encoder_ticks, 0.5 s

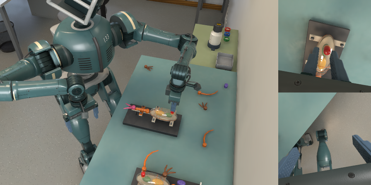R joints 125 55 -115 131 -72 82 -110, 329 -203 168, 0 -1 -100, 0 -100 1, 110. L joints 81 40 -73 98 86 -102 93, 472 179 132, -2 0 -100, 59 -81 -1, 24. Torso joints 358. Base. Camera 1000 -435 1014, -56 44 -71, 61 79 1
3474,2676,735,3542,1226,2976,800,110,2972,2505,1213,3167,3024,883,3105,24,358,0,0,2048

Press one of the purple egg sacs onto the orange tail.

3474,2676,735,3542,1226,2976,800,110,2951,2690,1253,3168,3031,880,2904,48,358,0,0,2048
